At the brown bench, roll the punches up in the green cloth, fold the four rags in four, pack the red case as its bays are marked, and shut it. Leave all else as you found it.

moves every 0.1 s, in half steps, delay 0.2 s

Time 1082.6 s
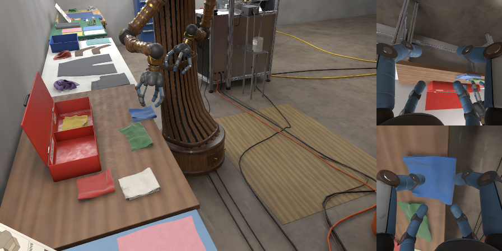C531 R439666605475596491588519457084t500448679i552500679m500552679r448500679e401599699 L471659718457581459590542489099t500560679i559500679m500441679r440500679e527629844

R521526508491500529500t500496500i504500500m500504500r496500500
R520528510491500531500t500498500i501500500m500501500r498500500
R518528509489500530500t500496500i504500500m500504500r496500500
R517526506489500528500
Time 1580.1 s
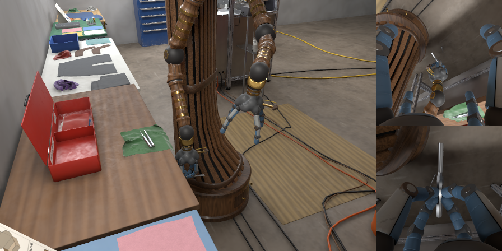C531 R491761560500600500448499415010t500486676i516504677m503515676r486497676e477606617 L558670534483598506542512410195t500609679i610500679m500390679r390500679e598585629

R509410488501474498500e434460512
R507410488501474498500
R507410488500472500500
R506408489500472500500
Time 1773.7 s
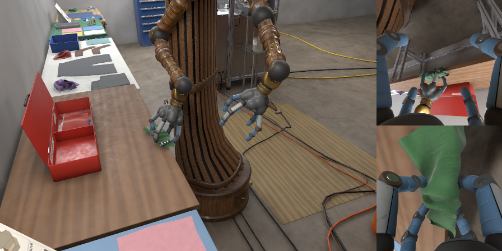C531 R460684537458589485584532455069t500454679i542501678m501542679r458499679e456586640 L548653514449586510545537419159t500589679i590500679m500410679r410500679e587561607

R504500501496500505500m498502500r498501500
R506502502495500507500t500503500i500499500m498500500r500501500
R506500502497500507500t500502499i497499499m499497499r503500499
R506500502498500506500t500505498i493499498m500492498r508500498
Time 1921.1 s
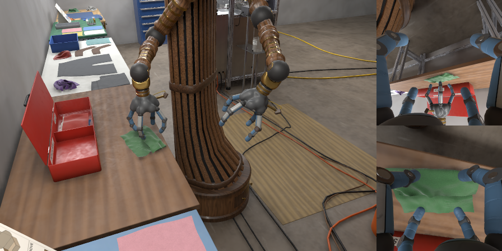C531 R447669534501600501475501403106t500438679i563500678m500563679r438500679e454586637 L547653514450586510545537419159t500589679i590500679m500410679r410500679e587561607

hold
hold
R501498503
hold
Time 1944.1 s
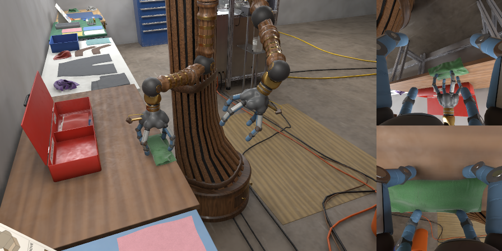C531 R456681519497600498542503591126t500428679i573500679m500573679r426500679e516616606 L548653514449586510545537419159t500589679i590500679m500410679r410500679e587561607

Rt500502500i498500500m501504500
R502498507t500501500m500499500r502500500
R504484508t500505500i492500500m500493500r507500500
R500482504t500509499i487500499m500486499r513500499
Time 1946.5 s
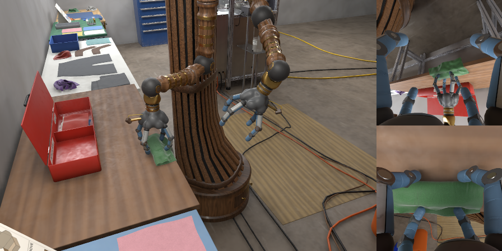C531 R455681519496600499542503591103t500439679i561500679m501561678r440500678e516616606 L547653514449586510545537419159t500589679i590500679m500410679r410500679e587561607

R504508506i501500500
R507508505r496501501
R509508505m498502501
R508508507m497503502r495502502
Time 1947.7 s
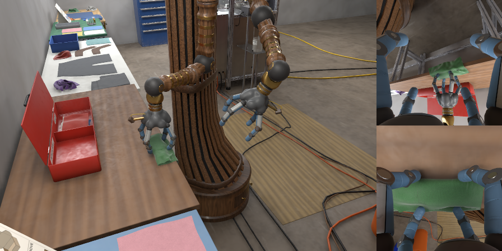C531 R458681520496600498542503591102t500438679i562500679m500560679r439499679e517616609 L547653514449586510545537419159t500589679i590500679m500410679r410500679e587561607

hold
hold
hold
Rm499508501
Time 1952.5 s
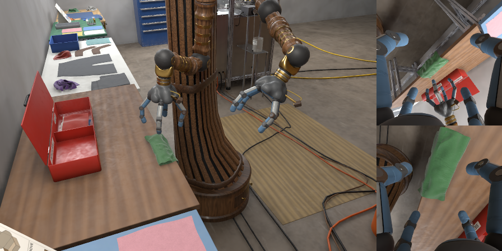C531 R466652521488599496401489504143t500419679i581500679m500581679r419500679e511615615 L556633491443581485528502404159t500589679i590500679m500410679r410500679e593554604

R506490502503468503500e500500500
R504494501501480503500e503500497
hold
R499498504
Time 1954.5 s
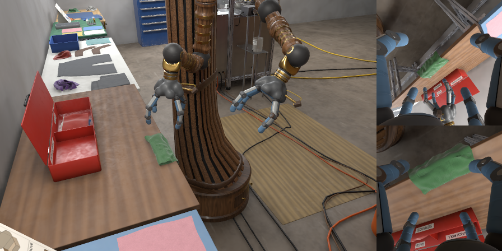C531 R470647522482598494427483434155t500412679i587500679m500587679r413500679e512614619 L556633491443581485528502404159t500589679i590500679m500410679r410500679e593553604

R509492505506466507500t500498500m500502500e502500501
R507494505506466507500t500498500i502500500m500502500r497500500e504500501
R507492505506464507500t500498500i502500500m500502500e506500502
R509492505506464507500t500498500i503500500m500503500r498500500e511500500
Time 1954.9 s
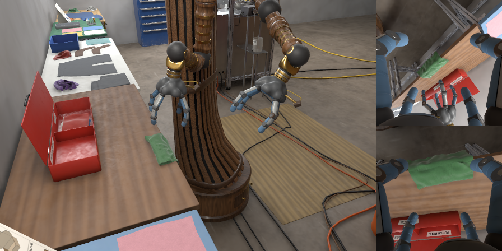C531 R472645522479598493449483416160t500410679i590500679m500590679r410500679e513614621 L556633491443581485528502404159t500589679i590500679m500410679r410500679e593553604

R509492505506466507500t500498500r498500500e506500502
R509494505506466507500t500497499i503500499m500503499r497500499e504500501
R509494504506466507500e500498504
R509494504506466507500t500498500i502500500e503498503
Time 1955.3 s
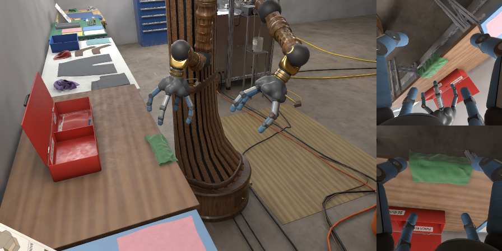C531 R474644522477597492474485405165t500408679i592500679m500592680r408500679e514613622 L556633491443581485528502404159t500589679i590500679m500410679r410500679e593553604

R509494505508466507500m500501500r499500500e506498502
R509494505508466507500e512500502
R509494505508466507500e507500503
R509496505507466509500e507500505
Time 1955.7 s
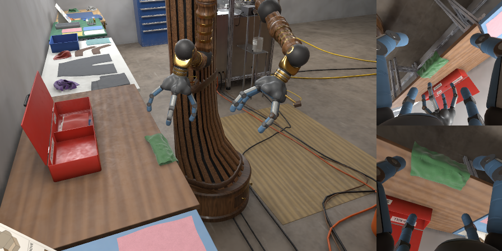C531 R476643523474596490501490400170t500405679i595500679m500594679r405500679e515613624 L556633491443581485528502404159t500589679i590500679m500410679r410500679e593553604

R509496505507466509500e509500505
R509494505510466508500e505498504
R509494504510466508500e509498504
R509496504509466510500e509498505
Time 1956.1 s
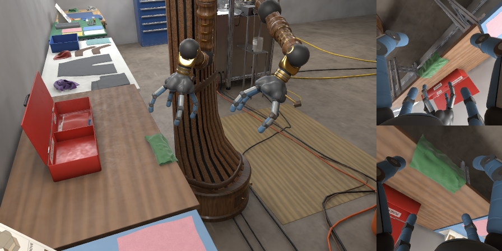C531 R478642523470595489528498404170t500405679i595500679m500595679r405500679e517613626 L556633491443581485528502404159t500589679i590500679m500410679r410500679e593554604

R509498505509466510500e505500508
R511498506509466510500e510498508
R511498506510466508500e506498507
R511496506509468510500e506498507
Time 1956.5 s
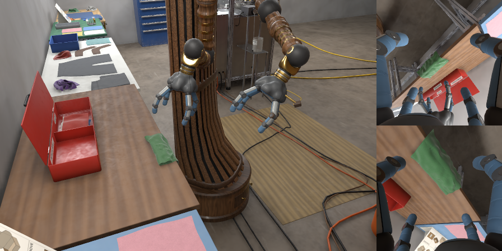C531 R480641523467593488552507415170t500405679i595500679m500595679r405500679e519612628 L556633491443581485528502404159t500589679i590500679m500410679r410500679e593553604

R511498506511468511500e511498506
R509498505511466511500e506498507
R509498505511466511500e508498507
R509498505511470511500e509498505
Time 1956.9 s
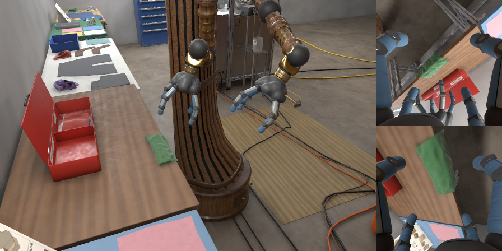C531 R482641524463592487571519432170t500405679i595500679m500595679r405500679e521611631 L556633491443581485528502404159t500589679i590500679m500410679r410500679e593553604

R505498504506482507500
hold
hold
hold
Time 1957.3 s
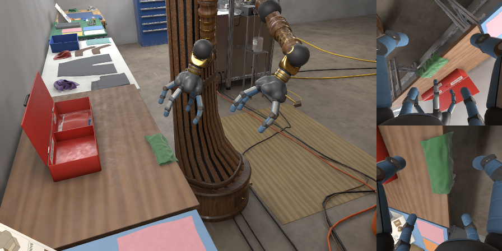C531 R484641524460590485581527447170t500405679i595500679m500595679r405500679e522610633 L556633491443581485528502404159t500589679i590500679m500410679r410500679e593553604

R499504504 L500502506
R500516504e500518494 L500514506e498508495
R501532503e500538494 L498530506e498526495
R499544502e500546494 L499544504e492534493
R499550502e499544497 L499548502e486526491
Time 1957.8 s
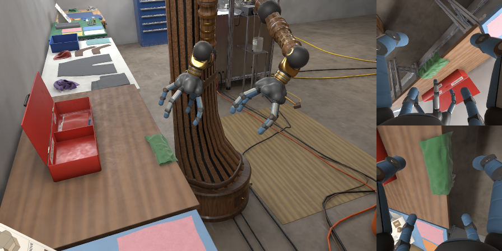C531 R484644525460591485580527447170t500405679i595500679m500595679r405500679e522611634 L556636491443581485528502404159t500589679i590500679m500410679r410500679e593554604

R499548502e499542497 L499544504e490530492
R499542504e500542496 L498538506e495534496
R499534504e500544494 L500532506e500538500
R499520504e500540489 L500520506e506538502
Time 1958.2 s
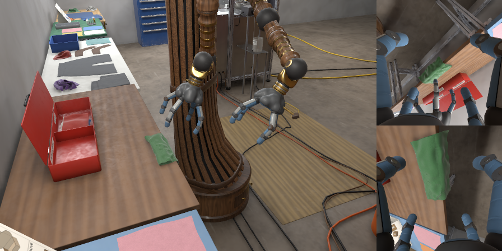C531 R484654524460590485580527447170t500405679i595500679m500595679r405500679e522621634 L556646491443581485528502404159t500589679i590500679m500410679r410500679e592562603

hold
hold
hold
hold
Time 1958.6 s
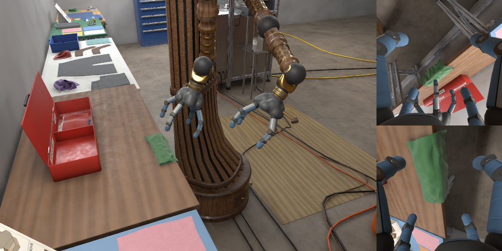C531 R484658524460590485580527447170t500405679i595500679m500595679r405500679e522628633 L557651491443581485528502404159t500589679i590500679m500410679r410500679e593571604

hold
R509524505498496512500e515490523
R516550508495494526500e534480547
R520558510493492530500e534478551
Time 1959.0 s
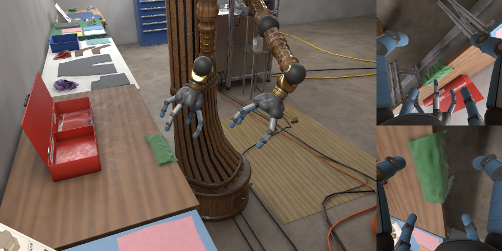C531 R484659524459590485580527447170t500405679i595500679m500595679r405500679e522628633 L556651491443581485528502404159t500589679i590500679m500410679r410500679e593571604

R521558508493492531500e531480544
R521560508494492532500e530480535
R518558509493492531500e516484525
R507550505491494531500
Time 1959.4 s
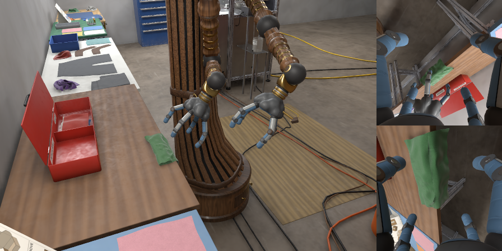C531 R487671525441578479575543450170t500405679i595500679m500595679r405500679e529624643 L557651491443581485528502404159t500589679i590500679m500410679r410500679e593571604

R497542501488498532500
R491536501487500534500
R492534499487500534500
R492534499488498532500
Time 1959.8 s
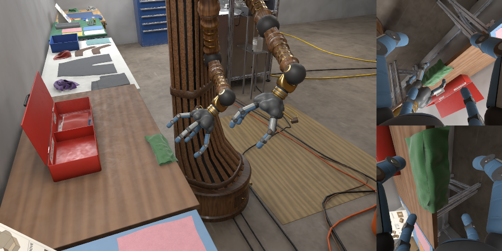C531 R487681525425560473564557448170t500405679i595500679m500595679r405500679e530622647 L556651491443581485528502404159t500589679i590500679m500410679r410500679e593571604

R490534498488498532500
R484528496489500528500
R479520494492500522500
R475516493492500521500
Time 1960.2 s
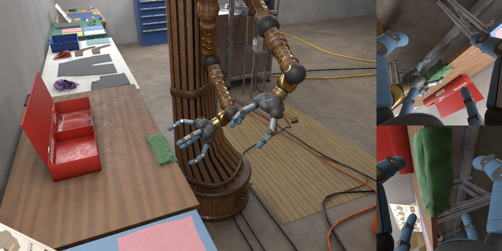C531 R485688524413537468549566443170t500405679i595500679m500595679r405500679e527624643 L557651491443581485528502404159t500589679i590500679m500410679r410500679e593571604

R476514495493500519500
R485508499496500511500
R496500500
hold
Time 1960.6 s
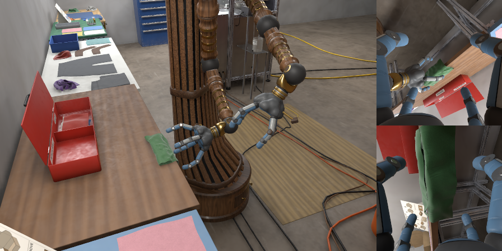C531 R480691523408521467538569439170t500405679i595500679m500595679r405500679e525626636 L556651491443581485528502404159t500589679i590500679m500410679r410500679e593571604

hold
R485498499
R473498492
R467498490e503502493
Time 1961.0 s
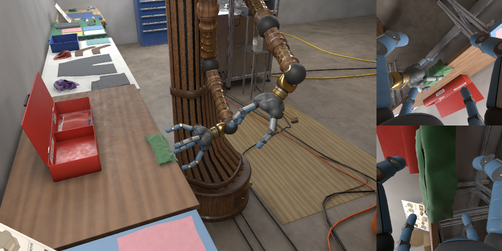C531 R480691522408521467538569439170t500405679i595500679m500595679r405500679e525627636 L557651491443581485528502404159t500589679i590500679m500410679r410500679e593571604

R469496491e505502493
R469496493
R469496493
R469496493
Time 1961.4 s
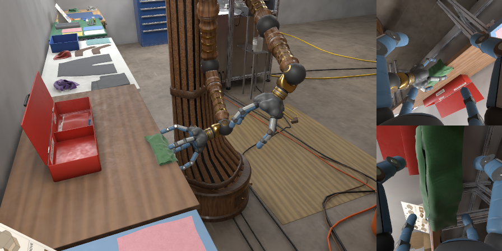C531 R473691520408521467538569439170t500405679i595500679m500595679r405500679e525627635 L556651491443581485528502404159t500589679i590500679m500410679r410500679e593570604

R470494493
R482488496
R494480500
R499476502
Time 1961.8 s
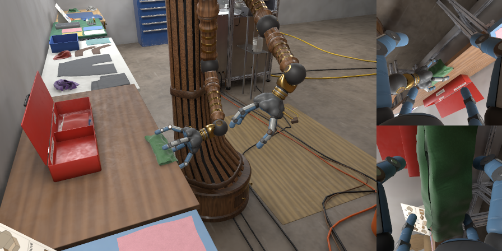C531 R467690518408521467538569439170t500405679i595500679m500595679r405500679e525627634 L556651491443581485528502404159t500589679i590500679m500410679r410500679e593571604

R500476504
R499476502
R501476503
R509478505
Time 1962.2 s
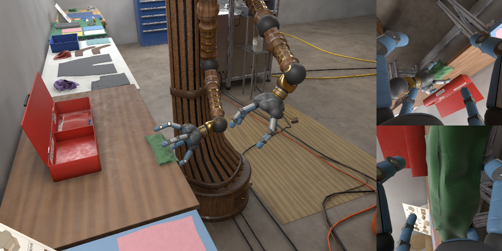C531 R466685518408522467538569439170t500405679i595500679m500595679r405500679e525627636 L557651491443581485528502404159t500589679i590500679m500410679r410500679e593571604

R516482508
R516486508
R514490507
R514494507
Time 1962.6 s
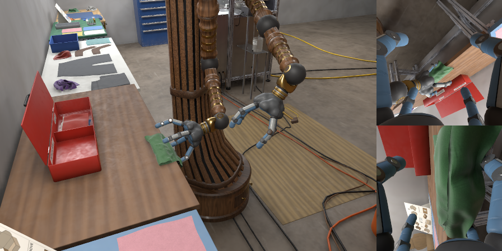C531 R469681518408522467538569439170t500405679i595500679m500595679r405500679e525626638 L556651491443581485528502404159t500589679i590500679m500410679r410500679e593571604

R512492507
R506486507
R502480505e509498505
R501478503e515496506
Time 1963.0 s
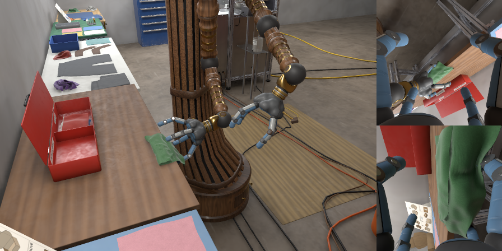C531 R472679519408521467538569439170t500405679i595500679m500595679r405500679e525625639 L556651491443581485528502404159t500589679i590500679m500410679r410500679e593571604

R501478503e518496504
R501476503e511498504
R499478504
R499486502
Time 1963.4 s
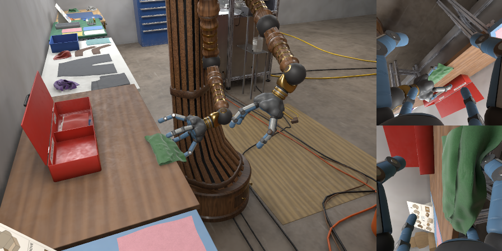C531 R472675520408522467538569439170t500405679i595500679m500595679r405500679e528624641 L557651491443581485528502404159t500589679i590500679m500410679r410500679e593570604

hold
hold
hold
R501490503
R503480503
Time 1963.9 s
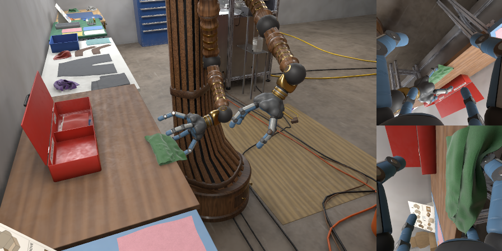C531 R472673520408521467538569439170t500405679i595500679m500595679r405500679e528624642 L556651491443581485528502404159t500589679i590500679m500410679r410500679e593571604

R502476505
R500476504
R497476501
R494474500
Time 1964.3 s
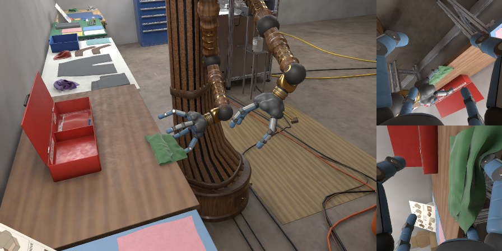C531 R473669520408521467538569439170t500405679i595500679m500595679r405500679e528624643 L556651491443581485528502404159t500589679i590500679m500410679r410500679e593571604

R493474502499500497500 L499496504
R491476501
R487478500501500498500
R484478496501500498500
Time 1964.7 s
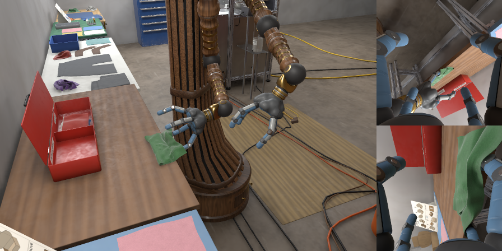C531 R472664519408522467539569439170t500405679i595500679m500595679r405500679e528623644 L556651491443581485528502404159t500589679i590500679m500410679r410500679e593570604

R484480496501500498500
R484480496501500498500e508500496
R480486497501500496500
R477488493502500494500
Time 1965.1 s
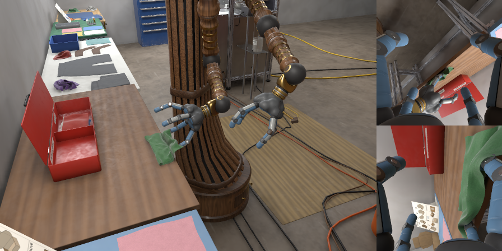C531 R469660518409524467540569439170t500405679i595500679m500595679r405500679e528623644 L556651491443581485528502404159t500589679i590500679m500410679r410500679e593570604

R475490493502500494500
R476490495500500494500
R485494499
hold
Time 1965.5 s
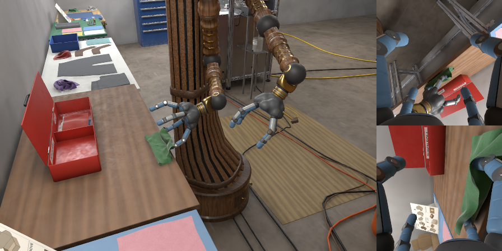C531 R464658517410528467542568440170t500405679i595500679m500595679r405500679e529623643 L556651491443581485528502404159t500589679i590500679m500410679r410500679e593570603

R499498502
hold
hold
hold
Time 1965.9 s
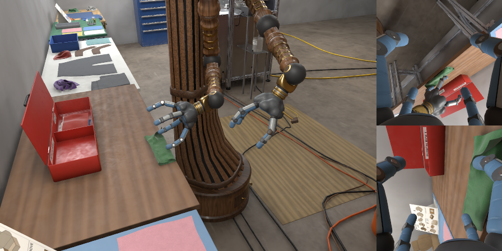C531 R463657516410529467544567440170t500405679i595500679m500595679r405500679e529623643 L556651491443581485528502404159t500589679i590500679m500410679r410500679e593570604

hold
hold
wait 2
R496502509506500485500t500503500i498500500m500497500r503500500
R496506516511500470500i497500501m500496501r504500501
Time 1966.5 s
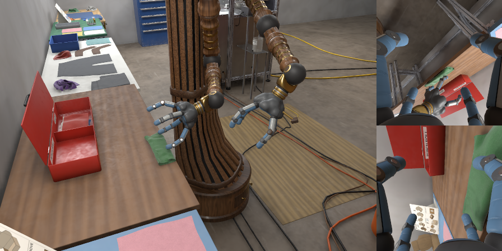C531 R463657516410529467544567440170t500405679i595500679m500595679r405500679e529623643 L556651491443581485528502404159t500589679i590500679m500410679r410500679e593570604

R496506516513500466500t500508501i490500502m500490502r511500502
R498506516513500466500t500504500i496500500m500496500r504500500
R496506516513500464500i498500499m500498499r503500499
R496506516513500464500t500502499i499500499m500499499r502500499
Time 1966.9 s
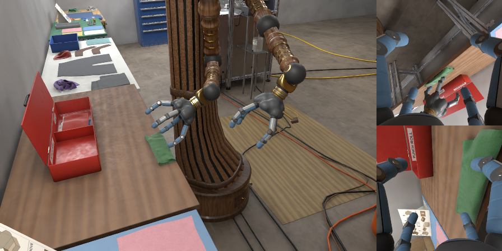C531 R462659518418549470557562445158t500411680i589500680m500588680r412500680e530623644 L556651491443581485528502404159t500589679i590500679m500410679r410500679e593570604

R497508514513500466500t500501499i497500499m500497499r504500499
R497508514513500466500t500503500i496500500m500496500r503500500e506514466
R495512509512500468500t500501500i499500500m500498500r502500500
R493518502509500471500t500505501i493500501m500493501r507500501
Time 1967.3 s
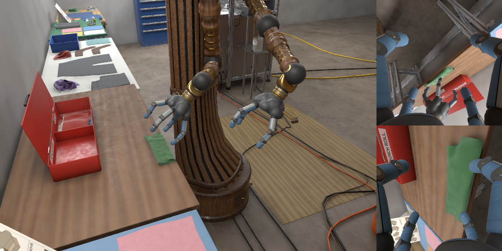C531 R463662521434571476571550451153t500413679i586500679m500585679r416500679e531624641 L556651491443581485528502404159t500589679i590500679m500410679r410500679e593570603

R490520498511502472500t500501500i499500500m500501500r499500500
R489520500511502472500t500499500i502500500m500503500r496500500
R489520500510500474500
R491520501510500474500t500497500m500503500r496500500
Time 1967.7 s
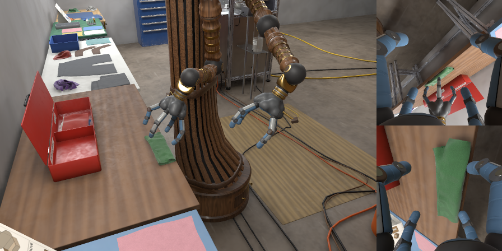C531 R462667522451585482581537454147t500416679i583500679m500583679r418500679e531628632 L556651491443581485528502404159t500589679i590500679m500410679r410500679e593570604

R492520499511500472500i502500500m500502500
R492522499510500474500
R492524499507500481500
R496528500504500491500t500501500i500500499m500500499r501500500
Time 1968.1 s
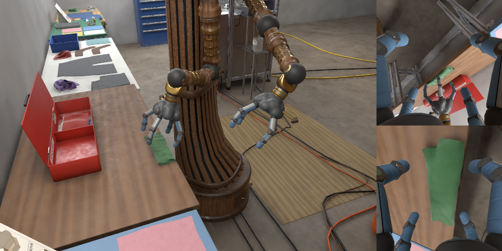C531 R460672521469594489587523457154t500413679i587500679m500586679r413500679e528631621 L556651491443581485528502404159t500589679i590500679m500410679r410500679e593570604

R497528503502500494500
R497528503501500496500t500503500i499500500m500498500r502500500
R496520500500500496500t500503500i497500500m500496500r503500500
R497516501t500506500i491500501m500491501r508500500
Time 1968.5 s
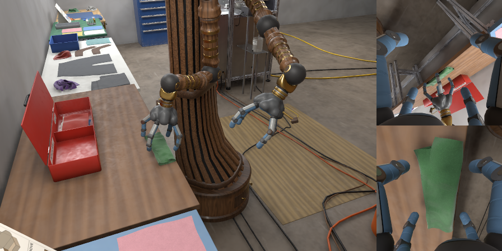C531 R460678521476597492589518458153t500414679i587500679m500586678r414500679e526632616 L556651491443581485528502404159t500589679i590500679m500410679r410500679e593571604

R497512503t500502500i496500500m500497500r503500500
R497510503501500498500t500502500i495500500m500494500r505500500
R497510501t500498500i499500500m500499500r501500500
R496510500501500498500t500499500i498500500m500498500r502500500
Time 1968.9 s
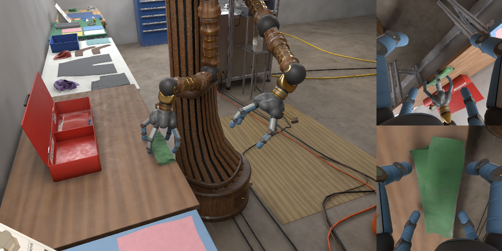C531 R459682521478597492589516458143t500418679i581500679m500580679r419500679e526632616 L556651491443581485528502404159t500589679i590500679m500410679r410500679e593570604

R497506501t500505500i491500500m500492500r509500500
Rt500503500i501500500m500501500r499500500
Rm500503500
Rm500505500r495500500
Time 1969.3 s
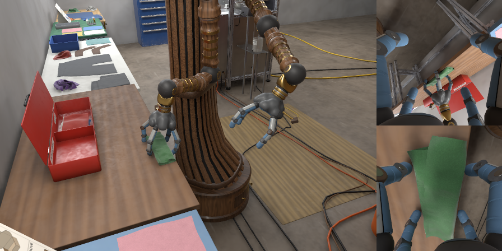C531 R459684521479598493589516458136t500420679i576500679m500575679r424500679e525632615 L556651491443581485528502404159t500589679i590500679m500410679r410500679e593570604

Rt500502500i500500499m500501500r501500500
Rt500503500i494500500m500494500r506500500
R501498503i498500500m500498500r502500500
R503498503499500502500t500502500i497500500m500498500r502500500
R502498505t500506500i492500500m500493500r507500500
